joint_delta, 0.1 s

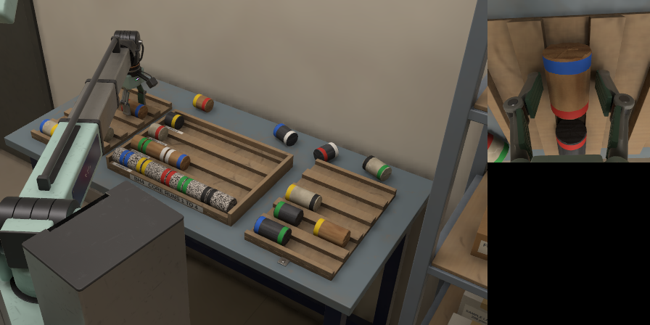R joints 52 89 186 186 0 -89 121, 558 -658 19, 0 0 -100, -11 99 0, 60. Torso joints 643. Base. Camera -827 426 1082, 52 -61 -60, -76 -65 1

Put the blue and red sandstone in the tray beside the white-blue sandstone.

R500500500500500500500475 B500500500
